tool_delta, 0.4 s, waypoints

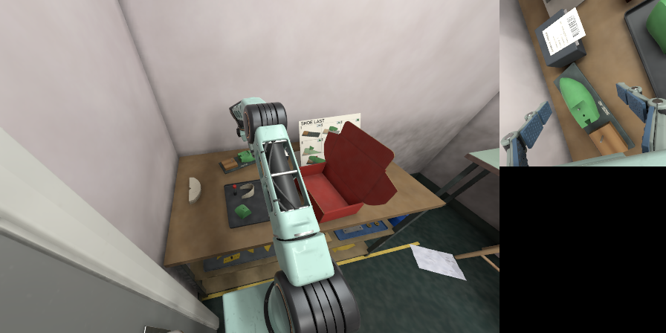R 23 570 779, 25 91 33, 10 31 -94, 121. Base. Head -13 43. Camera 1526, 0 68 73, 100 0 0

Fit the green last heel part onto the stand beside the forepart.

R540565473477500550500 B500500500
